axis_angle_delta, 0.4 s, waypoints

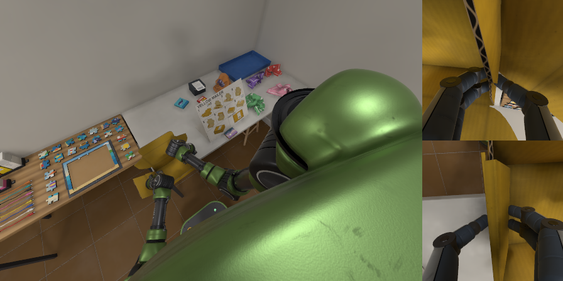R 473 -152 40, 0 3 -100, -4 100 3, 23, tips 0 -11 143, 12 29 146, -12 28 146. L 496 72 48, 58 -17 -79, 11 99 -12, 0, tips 0 8 144, 12 -7 146, -12 -5 146. Base. Camera 85 -39 925, 41 -30 -86, -59 -80 0

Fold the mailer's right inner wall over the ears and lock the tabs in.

right position: 0.0 -0.2 -1.4; rotation: 0.00 0.00 1.00 16.6; gripper: 0.8; thumb: 0.0 1.5 -0.6; index: 0.0 -1.7 -0.5; middle: 0.0 -1.6 -0.4
left position: 0.1 0.0 -0.6; rotation: 0.24 0.97 -0.08 0.8; thumb: 0.0 -1.7 -0.8; index: 0.0 1.9 -1.1; middle: 0.0 1.8 -0.9
base: 0.0 0.0 0.0
